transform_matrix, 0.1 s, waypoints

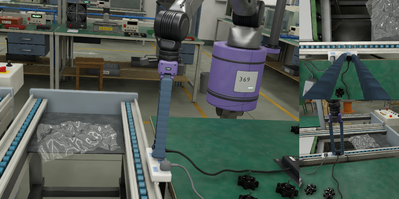R 740 -606 93, 0 0 -100, -98 20 0, 28. Camera 1755 -884 613, -93 21 -32, 19 98 8
matrix: -0.203 -0.979 0.001 0.740 -0.979 0.203 -0.001 -0.606 0.001 -0.001 -1.000 0.093; gripper: 0.028

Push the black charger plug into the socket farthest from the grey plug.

matrix: -0.208 -0.978 0.006 0.739 -0.978 0.208 -0.002 -0.605 0.001 -0.006 -1.000 0.082; gripper: 0.019
